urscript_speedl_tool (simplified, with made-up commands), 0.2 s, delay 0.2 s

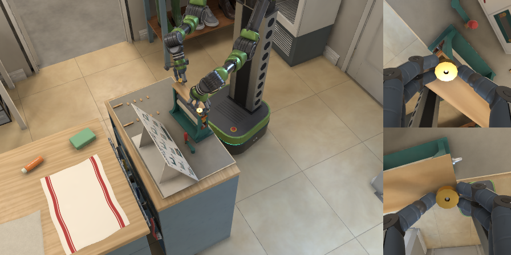R -87 1466 1466, -1 100 1, -43 -1 90, 25, tips 0 -22 144, 12 20 146, -12 20 146. L 8 1464 1252, 1 100 0, -97 1 25, 25, tips 0 22 144, 12 -19 146, -12 -20 146. Base. Camera 2571, -2 79 62, 100 2 0

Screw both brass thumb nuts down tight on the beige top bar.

right: speedl(in_tool([-0.003, -0.003, 0.000, 0.01, -0.01, -1.21]), a=5)
right: rq_move(215)
right: set_thumb([0.000, 0.022, -0.004])
right: set_index([0.000, -0.025, -0.005])
right: set_middle([0.000, -0.021, -0.005])
left: speedl(in_tool([0.003, -0.003, -0.002, -0.03, 0.01, -1.22]), a=5)
left: rq_move(206)
left: set_thumb([0.000, 0.006, 0.010])
left: set_index([0.000, 0.000, 0.000])
left: set_middle([0.000, 0.008, 0.001])
set_base([0.000, 0.000, 0.00])
